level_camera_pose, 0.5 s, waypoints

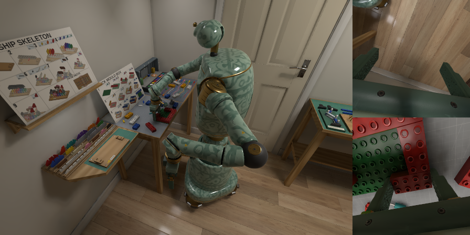R -141 770 1017, 0 100 1, -34 1 -94, 63. L -10 709 480, 0 100 0, -18 0 -98, 110. Base. Camera 792, 0 61 79, 100 0 0
R465693504500600501466501406063 L498677370500600500482500402110 B500500500

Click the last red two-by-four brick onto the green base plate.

R465692504500600501466501406054 L497677370
